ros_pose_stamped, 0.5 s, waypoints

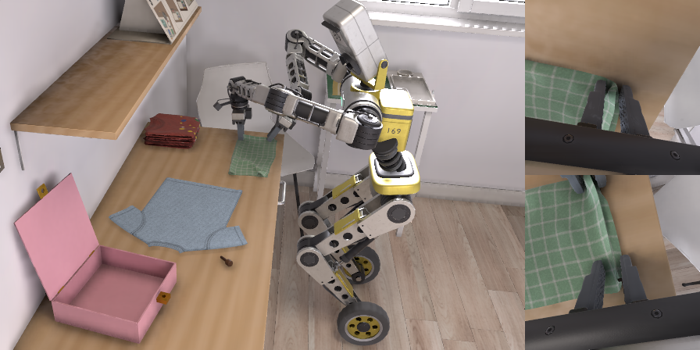R 356 -120 17, 50 1 -86, -1 -100 -1, 20. L 470 -113 14, -9 0 -100, 0 -100 0, 18. Base. Camera 294 1763 1002, 4 -85 -53, -99 -8 6
right_pose: {position: {x: 0.3558, y: -0.1196, z: 0.0168}, orientation: {x: -0.965, y: 0.004, z: -0.261, w: 0.004}}
right_gripper: {position: 0.0205}
left_pose: {position: {x: 0.4698, y: -0.1126, z: 0.0141}, orientation: {x: 0.999, y: -0.001, z: -0.046, w: 0.001}}
left_gripper: {position: 0.0180}
base: {forward: 0.0000, left: 0.0000, turn_left: 0.000}

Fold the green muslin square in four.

right_pose: {position: {x: 0.3558, y: -0.1200, z: 0.0147}, orientation: {x: -0.966, y: 0.000, z: -0.259, w: 0.000}}
right_gripper: {position: 0.0147}
left_pose: {position: {x: 0.4697, y: -0.1131, z: 0.0114}, orientation: {x: 0.999, y: -0.003, z: -0.051, w: -0.004}}
left_gripper: {position: 0.0109}
